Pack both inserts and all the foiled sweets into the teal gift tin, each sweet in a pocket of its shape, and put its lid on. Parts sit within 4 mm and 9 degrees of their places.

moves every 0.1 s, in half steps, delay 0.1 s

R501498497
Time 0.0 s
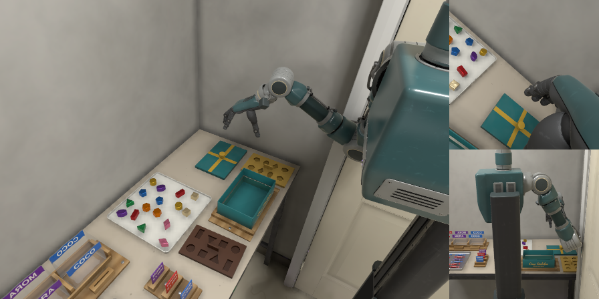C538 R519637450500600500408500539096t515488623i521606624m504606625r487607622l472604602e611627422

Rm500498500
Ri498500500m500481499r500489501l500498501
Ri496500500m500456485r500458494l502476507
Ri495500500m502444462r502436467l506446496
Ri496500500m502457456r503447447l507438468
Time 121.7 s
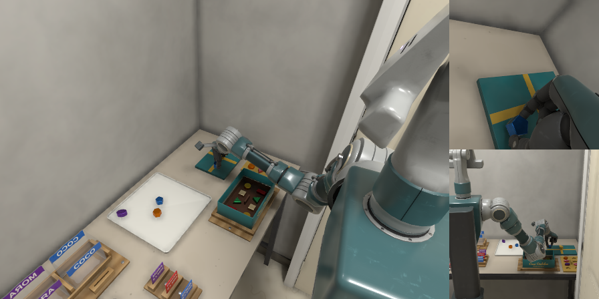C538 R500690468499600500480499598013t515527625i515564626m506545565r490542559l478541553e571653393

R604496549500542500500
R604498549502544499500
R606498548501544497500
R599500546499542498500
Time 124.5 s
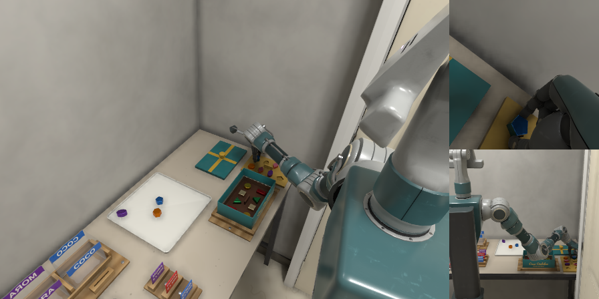C538 R542699489500600500548500588016t515525625i515566626m506545565r490542559l478541553e575651395

R491478490500496500500t500495500i500506500m500500501r500500501l500500501
R477460480500490500500t500493500i500509500m500500502r500500503l500500503
R447460460500478500500m500497505r500500504e508504493
R421472441500468500500t500497500m500499507r500500504l500500503
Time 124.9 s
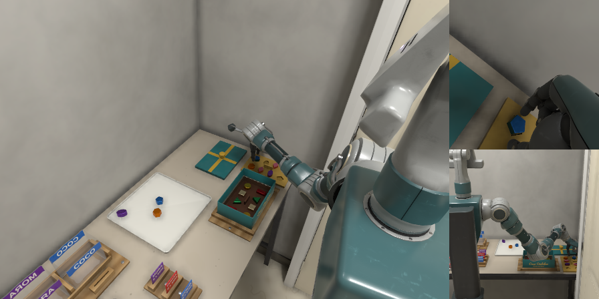C538 R539694487500600500544500590024t515520625i515573626m506545566r490541560l478541554e575652394

R405486432500462500500r500500502
R403492432501462502500m500501504r500500502l500500502
R403496432501462502500r500500502
R403498432498462501500m500500502
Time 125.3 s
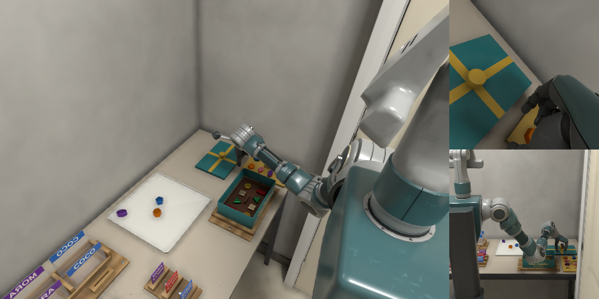C538 R520691473500600501519499598027t515518625i515576626m506543573r490541564l478541557e575654390

R402498430498462501500r500499501
R403498432500464500500r500499501l501499501e477506493
R402498430501464502500e475504495
R403498432501462502500
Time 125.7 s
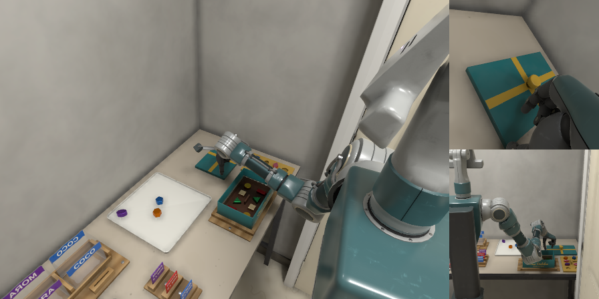C538 R497691458500600501490499599027t515518625i515576626m506543574r490540565l478540558e569657387

R403496432500462500500l500499501
R405496432500462500500
R404498430498462501500
R405500432499462503500
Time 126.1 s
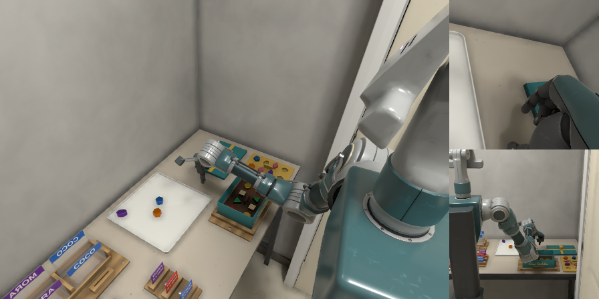C538 R477691445500600500464500593027t515518625i515576626m506543574r490540566l478539559e561657386

R403498432501464502500
R403498432501464502500
R410500434500462500500
R419504442500462500500
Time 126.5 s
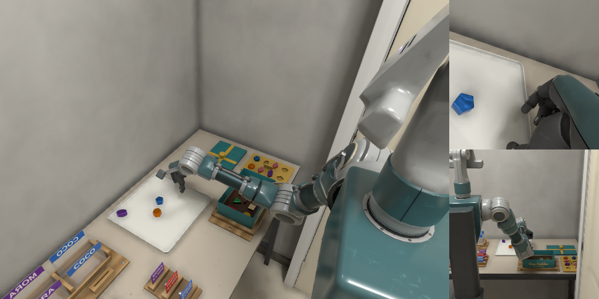C538 R458691432500600500441500581027t515518625i515576626m506543574r490540566l478539559e550656384

R434506452498462501500
R450510461499464503500
R472514477501474502500
R486514488501484502500
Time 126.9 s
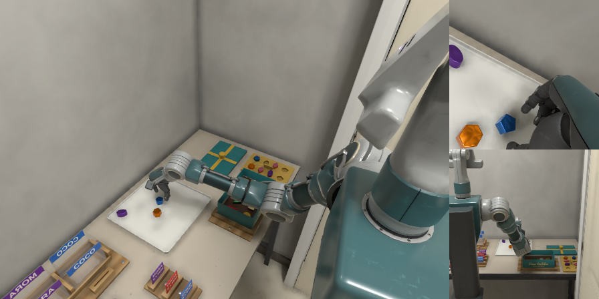C538 R446693424500600500423500564027t515518625i515576626m506543574r490540566l478539559e545654385

R496508495
hold
hold
R502510499t500504500i500495500
R503520501t500506500i500493500
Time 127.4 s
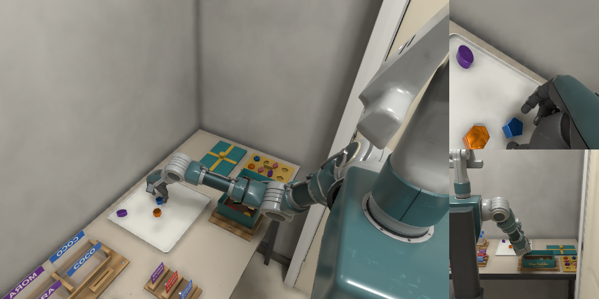C538 R446694424499600500421499562027t515518625i515576626m506543574r490540566l478539559e545654385

R502522499t500506500i500493500
R501514497t500506499i500492499
Rt500505499i500493499
R501502497t500505500i500493500
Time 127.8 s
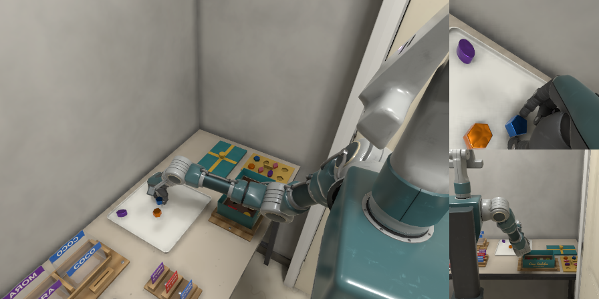C538 R446699424499600500421499562015t515525624i515567626m506543574r490540566l478539559e545655384

Rt500499500i500499500
Rt501504499i501496499m500500499r500500499l501500499
Rt501506498i501495498m500500497r500500497l501500497
Rt501508498i501493498
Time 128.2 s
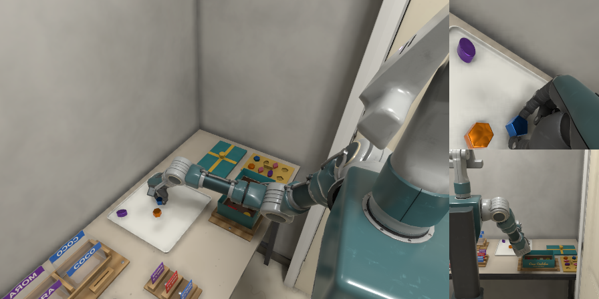C538 R446699424499600500421499562014t515525624i515565626m506543574r490540566l478539559e545655384

Rt500507499m500500497r500500497
Rm500500497r500500497l500500498
Rm500500497l500501498
R502494499m500500497r500500497l500501498
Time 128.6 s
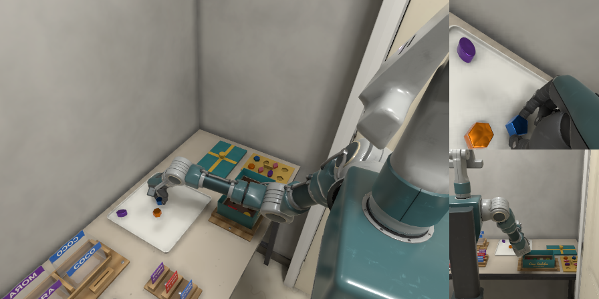C538 R446699424499600500422499562012t515527624i516564625m507544571r490540562l479539556e545655384

R507478508499502498500
R517462526500506500500m500500497r500501498l500501498
R533460557502512499500
R552472584502516499500
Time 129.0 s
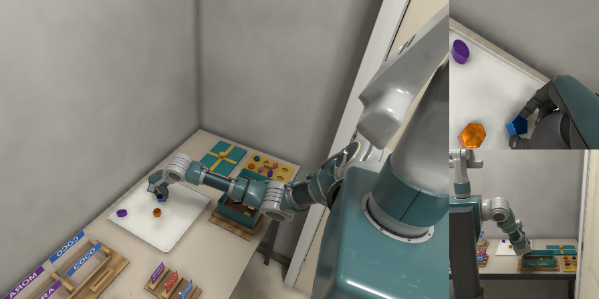C538 R447695426499600500423500563012t515527624i516564625m507544567r490540559l479540554e545654385

R562484598500516500500
R571492597500516500500
R576494593500518500500
R580494588500518500500e541482535
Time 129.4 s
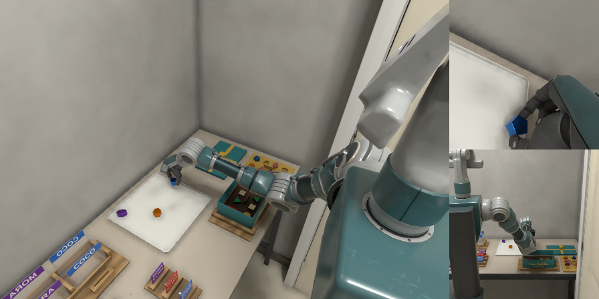C538 R461691447500600500431500572012t515527624i515564625m507544566r491541558l478541553e553651394

R587496582500518500500
R591496576502518499500
R599498567502518499500
R603496560502518499500
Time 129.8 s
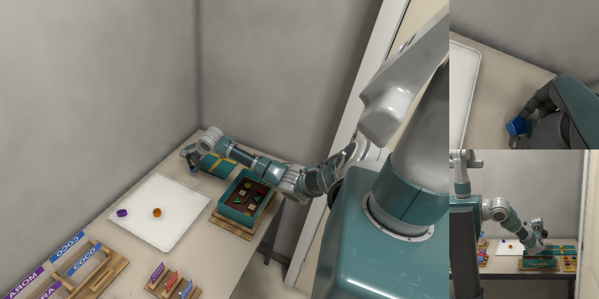C538 R478691464500600500441500581012t515527624i515564625m507544566r491541558l478541553e564648399

R609496547500518500500
R615496537500518500500
R619496523500518500500
R619496513500518500500
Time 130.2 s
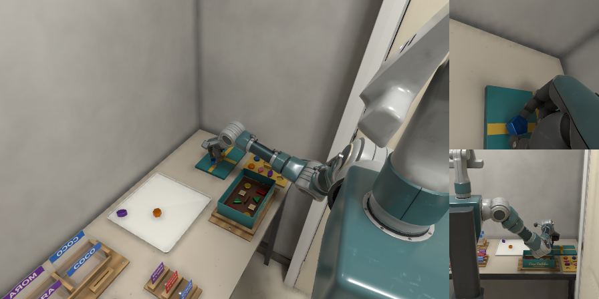C538 R498691473500600500450500587012t515527624i515564625m507544566r491541558l478541553e575647399

R620498500499518498500
R621498491501518497500
R619498479502518499500
R617498471500518500500
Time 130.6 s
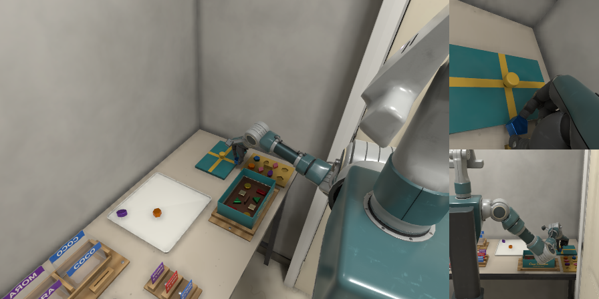C538 R522690474500600500461500592012t515527624i515564625m507544566r491541558l478541553e593647395

R614498464499518498500
R613500458499518498500
R604502457500518500500
R594504458500518500500
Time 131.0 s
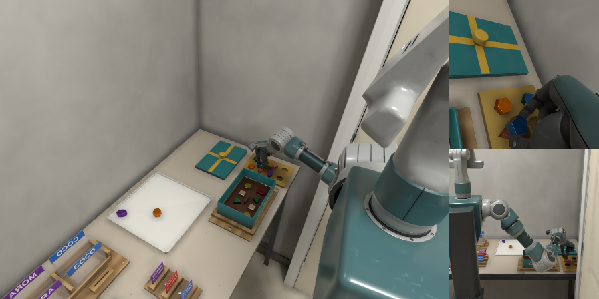C538 R545690467500600500473500596012t515527624i515564625m507544566r491541558l478541553e609648382

R574508462499518498500
R557512467499516498500
R531516480500512500500
R513516489500506500500
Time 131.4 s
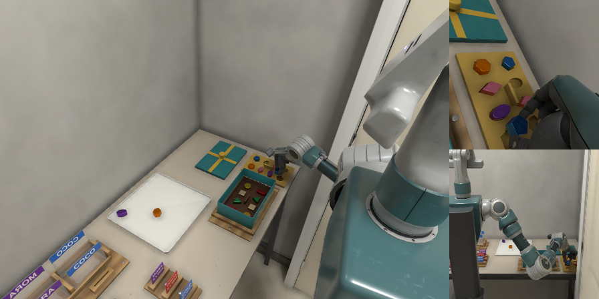C538 R563692459500600501487499599012t515527624i515564625m507544566r491541558l478541553e617649368

R503512497
hold
hold
hold
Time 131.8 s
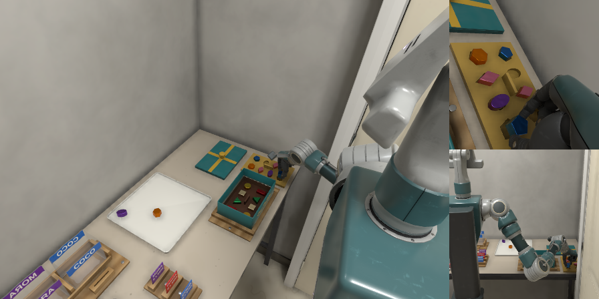C538 R564694459500600500488500599012t515527624i515564625m507544566r491541558l478541553e617649368

hold
hold
R497498499
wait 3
R499504498500498500500
R500512500500496500500
R500518500
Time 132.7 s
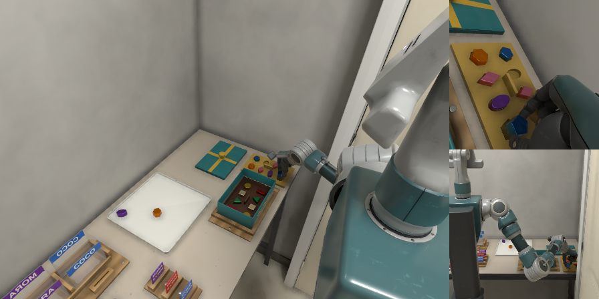C538 R563695459500600500488500599012t515527624i515564625m507544566r491541558l478541553e617649368

R497520499
R497514497
R499506498
hold
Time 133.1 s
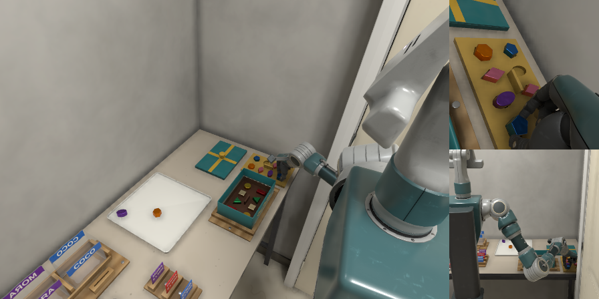C538 R563698459500600500487500599012t515527624i515564625m507544566r491541558l478541553e616650367

hold
R499500498t500505499i500495499r499501500
Rt500502500i500498500r500501500
Rt500499500i500501500r500499500
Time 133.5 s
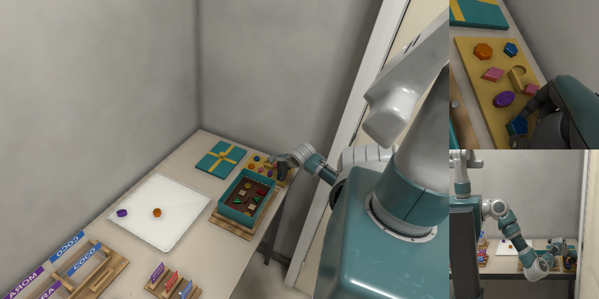C538 R563698459500600500487500599013t515527624i515565625m507544566r490542558l478541553e616650367

R499500498t500498500i500501500r500499500
Rt500498500i500502500
R497496499t500498500i500502500e505494509
R497472499t500495500i500506500m500500501r500500501l500500501
